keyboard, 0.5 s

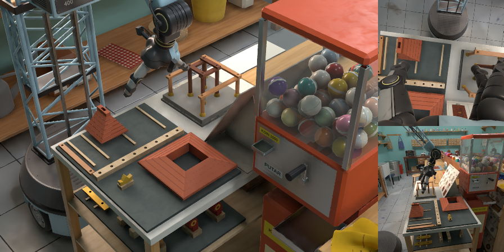R -143 1011 1535, -29 91 30, 71 -1 71, 151, tips 0 -88 176, 30 125 157, 0 86 178, -30 123 159. Camera 2041, -1 62 79, 100 2 0

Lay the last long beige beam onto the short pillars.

> a80 f9 s65 i1 e34 j1
